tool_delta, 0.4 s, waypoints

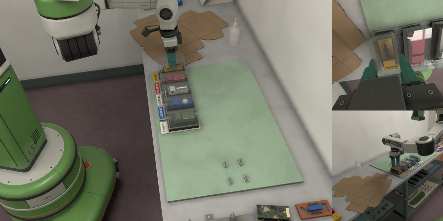R -45 843 1115, 0 100 0, 12 0 -99, 47. Base. Camera 935, -6 71 70, 100 8 0

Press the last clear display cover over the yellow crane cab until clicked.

R500500524500500500489
